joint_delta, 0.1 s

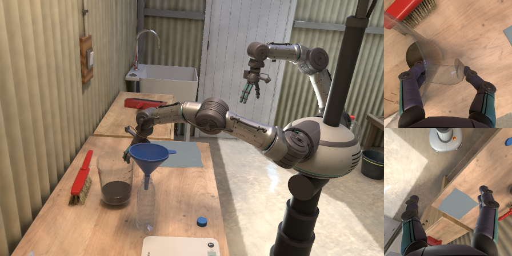R joints 151 2 62 76 -27 -91 -32, 276 10 348, 0 0 -100, 0 100 0, 83, tips 0 -50 96, 8 49 97, -8 49 97. L joints 118 33 11 48 -28 -49 83, 473 397 146, 33 11 -94, 14 -99 -7, 41, tips 0 26 96, 8 -27 97, -8 -26 97. Torso joints 329. Camera -319 999 676, 61 -69 -38, -73 -68 8

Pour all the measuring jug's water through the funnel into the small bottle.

R500501500501500501500500 L503498497503497502503485t500470487i500527492m500526492
